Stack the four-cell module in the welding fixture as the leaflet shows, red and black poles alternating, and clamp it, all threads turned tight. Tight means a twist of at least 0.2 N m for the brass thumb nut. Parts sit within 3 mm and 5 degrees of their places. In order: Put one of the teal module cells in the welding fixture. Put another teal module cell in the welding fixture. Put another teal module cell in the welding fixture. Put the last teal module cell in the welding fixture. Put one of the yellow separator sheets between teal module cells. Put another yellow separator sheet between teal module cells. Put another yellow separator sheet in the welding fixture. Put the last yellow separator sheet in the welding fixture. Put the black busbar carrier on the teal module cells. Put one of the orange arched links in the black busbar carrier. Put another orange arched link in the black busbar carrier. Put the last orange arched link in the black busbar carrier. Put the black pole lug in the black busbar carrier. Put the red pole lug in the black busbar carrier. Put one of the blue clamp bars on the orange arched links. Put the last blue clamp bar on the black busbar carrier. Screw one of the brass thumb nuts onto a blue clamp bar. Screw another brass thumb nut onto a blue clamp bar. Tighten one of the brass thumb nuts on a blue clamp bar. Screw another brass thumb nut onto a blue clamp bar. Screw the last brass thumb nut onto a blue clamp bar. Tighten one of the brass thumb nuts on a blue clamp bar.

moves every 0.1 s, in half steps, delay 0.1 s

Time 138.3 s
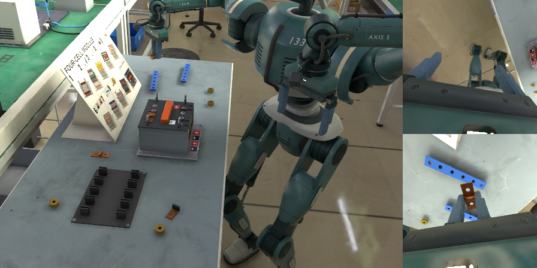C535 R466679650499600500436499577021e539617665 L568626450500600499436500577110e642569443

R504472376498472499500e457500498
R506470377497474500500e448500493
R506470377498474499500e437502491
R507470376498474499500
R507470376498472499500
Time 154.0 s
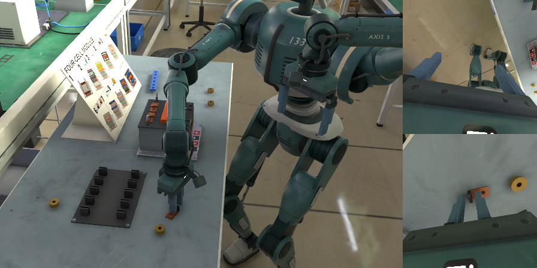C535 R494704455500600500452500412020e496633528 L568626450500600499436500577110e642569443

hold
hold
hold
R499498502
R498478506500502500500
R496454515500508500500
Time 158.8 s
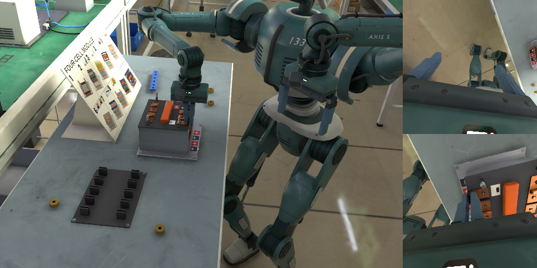C535 R502677524500600500400500509008e466618590 L568626450500600499436500577110e643569443

hold
R500498500
R500484500
R500466500
R500446500
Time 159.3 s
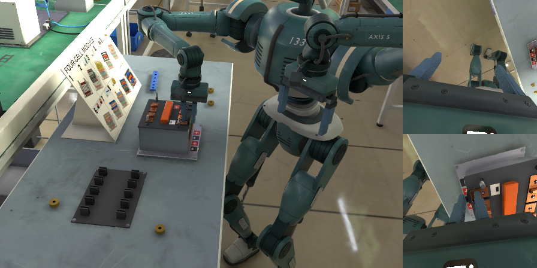C535 R502676524500600500400500509019e466618590 L568626450500600499436500577110e643569443

R500432500
R502434501
R502448501
R500472500
hold
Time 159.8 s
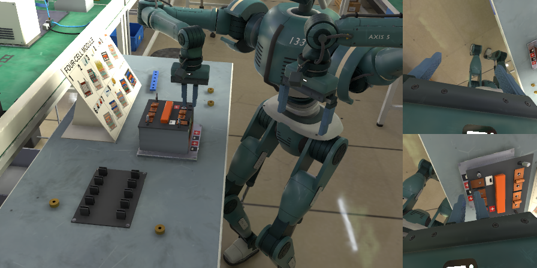C535 R502661524500600499400500509019e466611590 L568626450500600499436500577110e643569443

R500500500
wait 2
B497497500
B491492500
B485485500
B479479500
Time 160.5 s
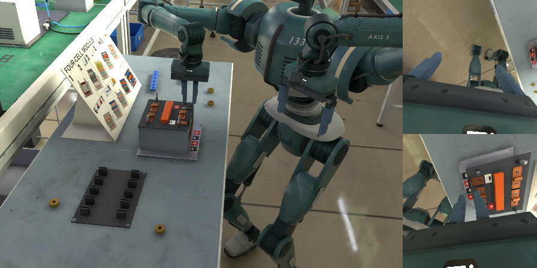C535 R502659526500600500400500509019e466610592 L568627451500600500436500577110e643569445

B474474500
R500500500 B470470500
B467467501
B465465501
B463464500
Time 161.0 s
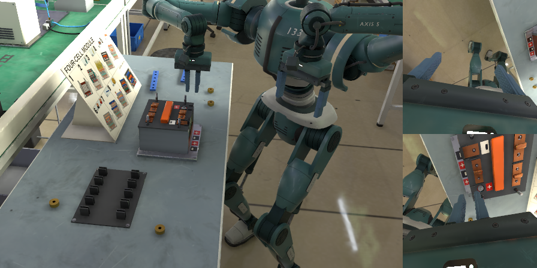C535 R504659546500600500400500509019e468610611 L570626471500600500436500577110e645569465

B463464500
B465465500
B468467500
B471471500
B474475501
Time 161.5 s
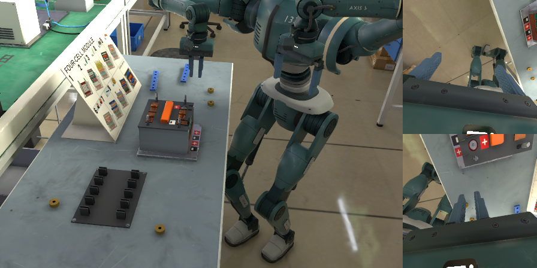C535 R506659572500600499400500509019e471610638 L573626498500600499436500577110e647569491

B479480501
B485485500
B492492500
hold
hold
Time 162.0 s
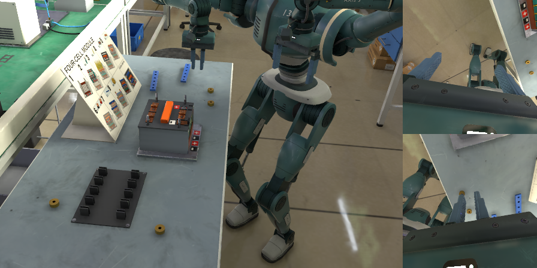C535 R508659586500600499400500509019e472610652 L574626512500600499436501577110e649569505

hold
hold
hold
hold
hold
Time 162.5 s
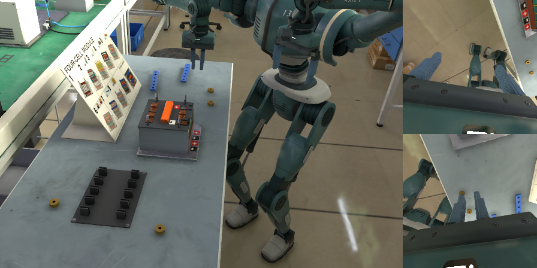C535 R508659586500600500400500509019e472610651 L575626511500600499436500577110e649569505

R492480509500508500519
R482460521503520500500
R464460546504542498500
R446474567504564498500
R434488583505576497500
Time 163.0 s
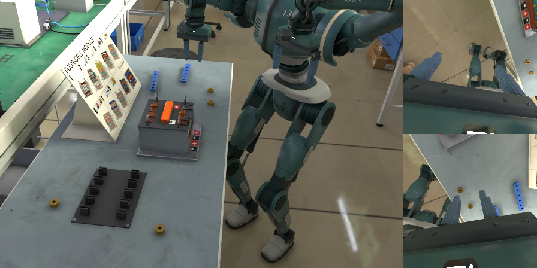C535 R502653592501600501405500531038e473608657 L575626511500600500436500577110e649569505

R431496583507580495500
R431500583507580495500
R431502583507580495500
R429500582505580494500
R427500578505580494500
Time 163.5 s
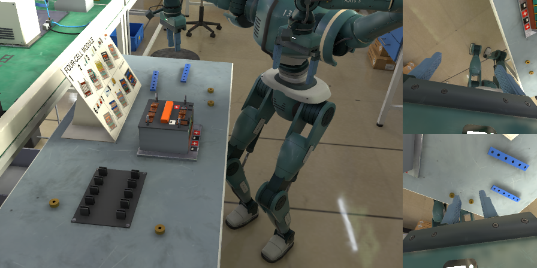C535 R484652614507600503450501586038e480611683 L575626511500600500436500577110e649569505

R424500575504580493500
R421500572501580493500
R420500571499578494500
R420500568499578494500
R415498567499580494500
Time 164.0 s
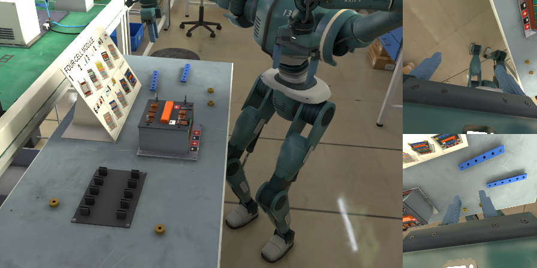C535 R464652633515599496521501598038e489614698 L575626511500600500436500577110e649569505

R413498563498580493500
R407500561497580495500
R406502560495578496500
R403504557494578498500
R401508553494578498500
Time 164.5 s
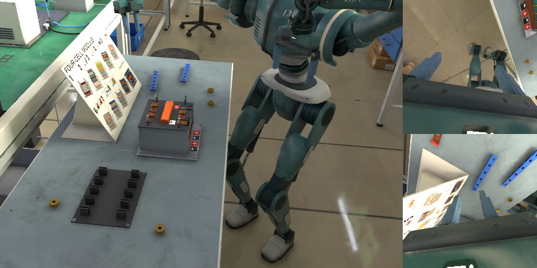C535 R442652648514598484577499564038e492615702 L575626511500600499436500577110e649569505

R400532544494578498500
R402560533494574501500e481498476 Le500500500
R416590516496562502500
R433606499496546502500
R455618486499528502500
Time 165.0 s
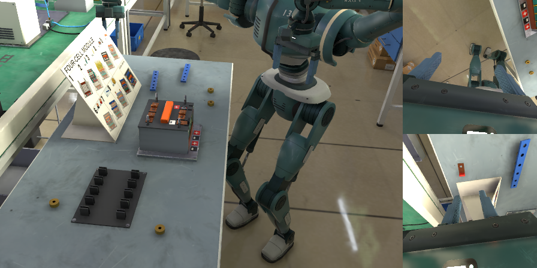C535 R416666659500596473600499498038e488615696 L575626511500600499436500577110e649569505

R471614476499516502500
R485600474499508502500
R492582475
R495560481500500503500
R499540486
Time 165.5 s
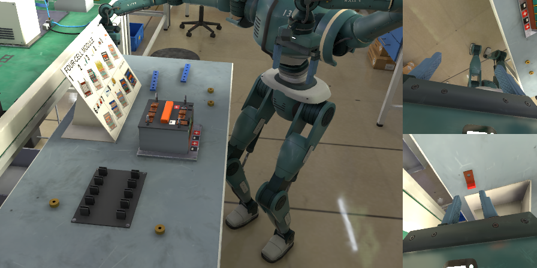C535 R410690655497596473599499486038e483621689 L575626511500600499436500577110e649569505

R501520493
hold
hold
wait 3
R500500497
hold
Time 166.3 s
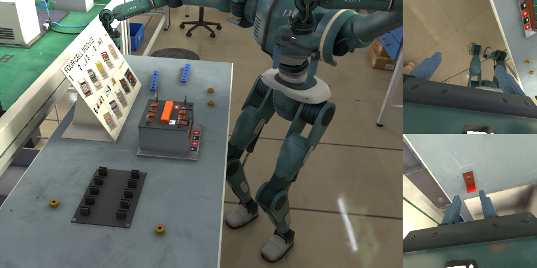C535 R410696653496596473599500486038e482623687 L575626511500600499436500577110e649569505

hold
hold
R503514497
R506528492
R505534491
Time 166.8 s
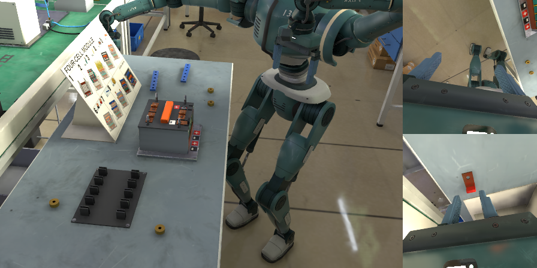C535 R411697652496596473599500486038e482623687 L575626511500600499436500577110e649569505

R504530493
R501524493
R499518494500500500462
R500510497
hold
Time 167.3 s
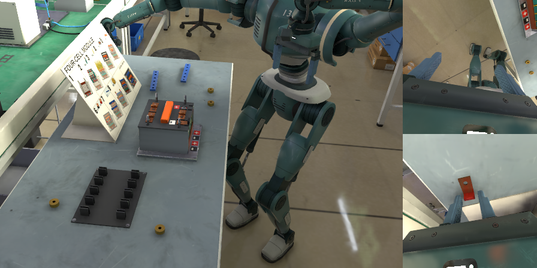C535 R411704650496596473599500486028e481626685 L575626511500600499436500577110e649569505

hold
hold
hold
R499496502
R499476507
R503450513
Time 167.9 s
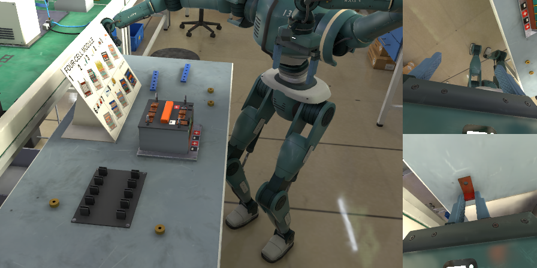C535 R411703651496596473599500486021e481626685 L575626511500600499436500577110e649569505

R509418520500498500500
R515394526500496500500
R525380521498494499500
R539380512498488499500
R558390499500482500500
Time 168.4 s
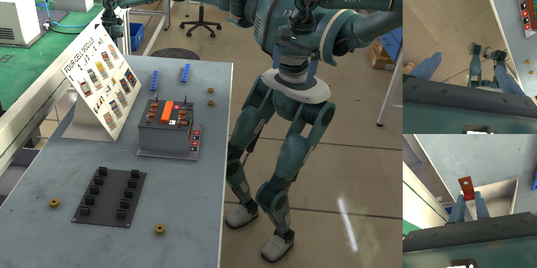C535 R415678655497596472599500489021e486619694 L575626511500600499436500577110e649569505

R575404485500476500500
R592428465501470498500
R602452450500466497500
R609476438500464497500
R609492432500462497500
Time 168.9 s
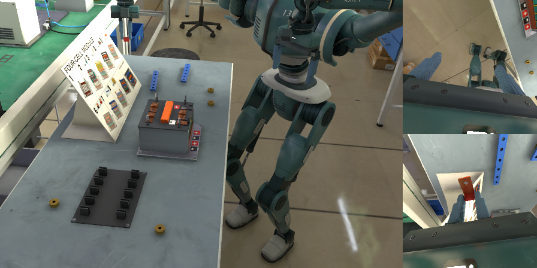C535 R437659648503596473599501514021e496616705 L575626511500600500436500577110e649569505

R608500424498460499500
R604502420498460499500
R602502413500460497500
R597502409500460497500
R589502405498460499500e456494456 Le500500500
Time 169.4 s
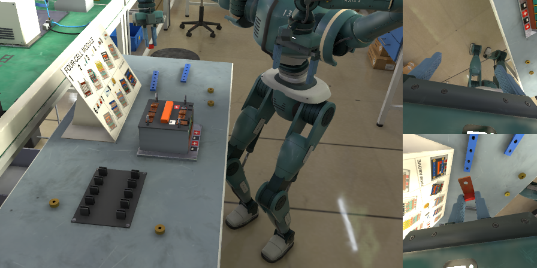C535 R465658628513596476588500547021e496616706 L575626511500600499436500577110e649569505

R585502402498460499500e448490441
R579498396500460500500e441486424
R574502393501460498500
R565500390498460499500
R561500387498460499500
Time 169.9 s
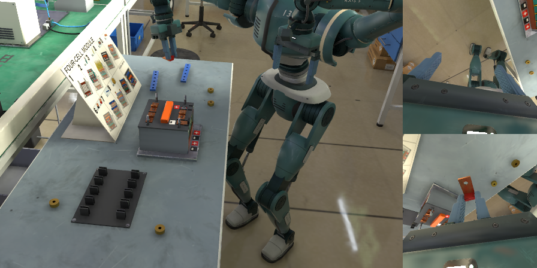C535 R486659601521596483565499576021e482613688 L575626511500600499436501577110e649569505

R552498385498460499500
R548498381498460499500
R542500381498462499500
R539500381497464500500
R534504390497466500500
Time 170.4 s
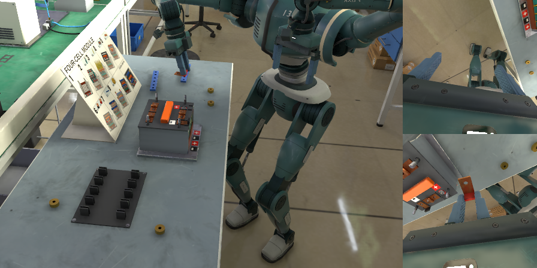C535 R499658571527596491534499594021e472612653 L575626511500600499436501577110e649569505

R530510402500468500500e515496385
R523520420500474500500
R516526440497482500500
R508532465497490500500
R501528483
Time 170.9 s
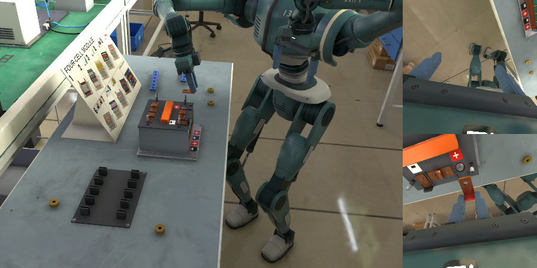C535 R505662551528596497512499599021e476612626 L575626511500600499436500577110e649569505

R499518494500498500500
hold
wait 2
R497500500
R493502499501502498500
R490504499501502496500
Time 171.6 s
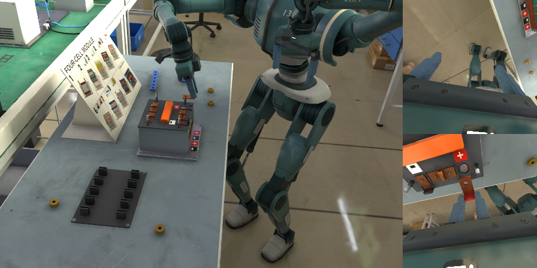C535 R506666548528596498509500600021e476615623 L575626511500600499436500577110e649569505

R492504501
R494504501
R498504499
R501508498
R500510500
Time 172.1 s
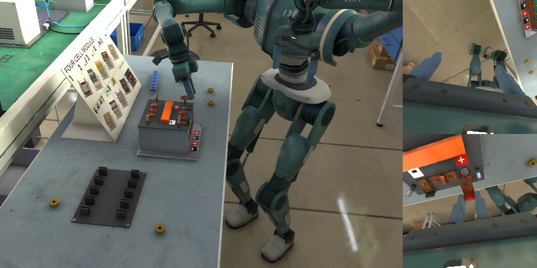C535 R504667548530595498510499599021e476615623 L575626511500600499436500577110e649569505

R500512500
R500512500
R500512500
R500512500
R500512500
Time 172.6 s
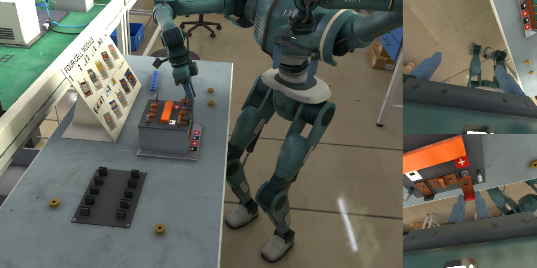C535 R504670548530595498510499599021e476617623 L575626511500600499436500577110e649569505

R500510500
R500510500
R500512500
R500512500
R500512500
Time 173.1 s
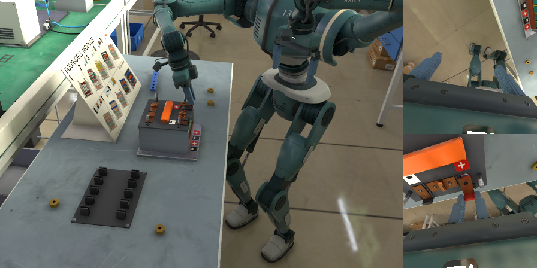C535 R504673548530595498510499599021e476618623 L575626511500600499436500577110e649569505

R500512500
R500512500
R500508500
R500504500
hold
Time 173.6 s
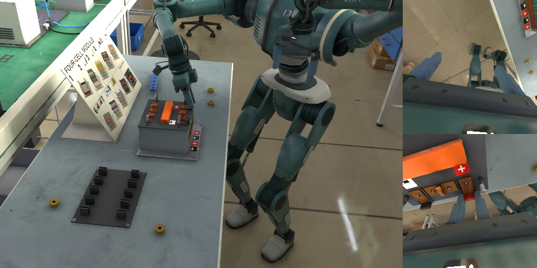C535 R504676548530595498510499599021e476620623 L575626511500600499436500577110e649569505

hold
R500500500501500498512
hold
R500500500500500500500
hold
R500494500
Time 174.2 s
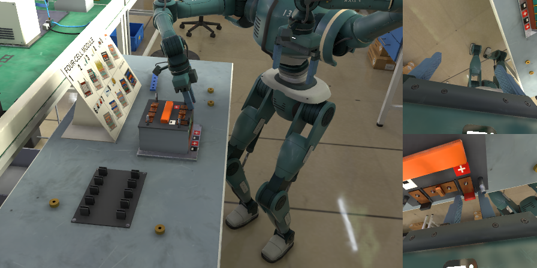C535 R504676548531595498510499599033e476620623 L575626511500600499436500577110e649569505

R500472500
R499446502500500500507
R496430507499496502500
R491432524499490502500
R477458556499474504500
